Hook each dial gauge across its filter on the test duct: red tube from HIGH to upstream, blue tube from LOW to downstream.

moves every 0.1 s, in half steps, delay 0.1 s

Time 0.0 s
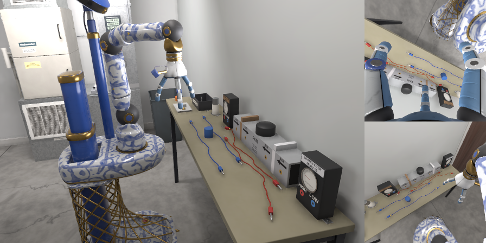C521 R489576491500600500483500598142t500418647i571541647m429541647e421524535

hold
R497500497t500506500i495497500m505497500
R493500496t500512500i490494500m510494500
R493500496i490494500m510494500
Rt500509499i491495499m509495499
Rt500506500i491495500m509495500
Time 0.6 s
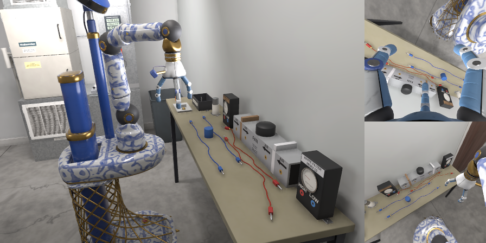C521 R488576490501600500483500598125t500429647i561535647m439535647e421524535

Rt500506500i490495500m510495500
Rt500506500i490494500m510494500
Rt500507500i490494500m510494500
Rt500507500i490494500m510494500
Rt500508500i490494500m510494500 B497499500
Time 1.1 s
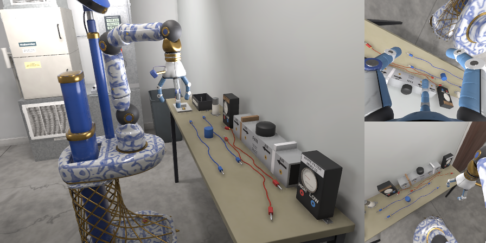C521 R488576490500600500483500598097t500439647i547527647m453527647e421524535

Rt500508500i490494500m510494500 B489495500
Rt500509500i490494500m510494500 B479491500
R496498496t500509500i489494500m511494500 B475490500
Rt500509500i489494500m511494500 B480493500
Rt500512500i489494500m511494500
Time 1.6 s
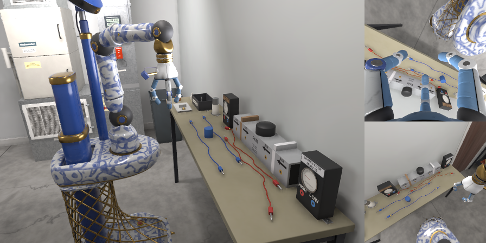C521 R479576485501600500483500598066t500452647i532519647m468519647e414524531

Rt500512500i489494500m511494500
Rt500512500i495497500m505497500
Rt500512500i495497500m505497500
Rt500512500i497498500m503498500
Rt500504498i493496497m507496497
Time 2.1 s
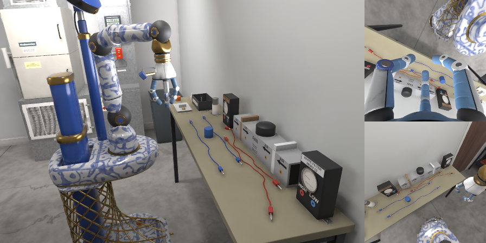C521 R479576485500600500483500598037t500470647i521513647m479513647e412524530

Rt500501500i499499500m501499500
Rt500504500i500499500m500499500
Rt500512496i488493494m512493494
Rt500500501i501500500m499500500
R501500501t500495501i507504501m493504501
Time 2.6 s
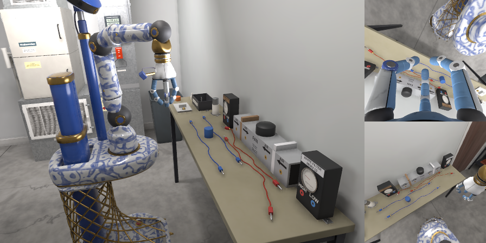C521 R479576485500600500483500598018t500480645i514508644m486508644e412524530

R503502505t500486502i516510503m484510503
R503504508t500485501i517510502m483510502
R503504505t500483500i517510501m483510501
R501502501t500484500i515509500m485509500
hold
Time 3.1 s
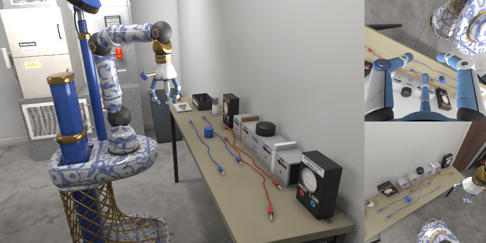C521 R480577486500600500483500598062t500460647i533519647m467519647e411524530

hold
hold
hold
R501500501500502500500i501500500m499500500
R506502503497506500500
R512504505497510500500
